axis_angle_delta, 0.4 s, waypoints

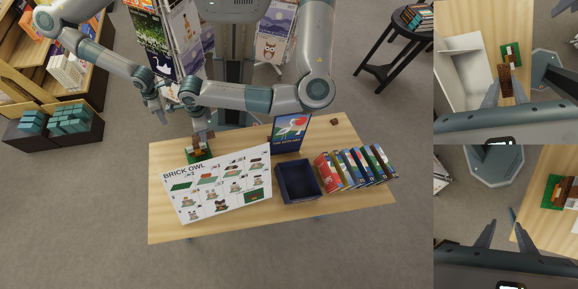R 334 -320 128, 0 0 -100, 91 43 0, 52. L 472 -84 224, 0 1 -100, -94 -35 0, 31. Base. Camera 863 59 910, -46 -10 -88, -12 99 -5

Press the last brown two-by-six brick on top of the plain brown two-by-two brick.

right position: 0.0 0.0 0.0
left position: -1.6 -5.6 -7.3; rotation: -0.05 -0.07 1.00 4.3; gripper: 0.0
base: 0.0 0.0 0.0
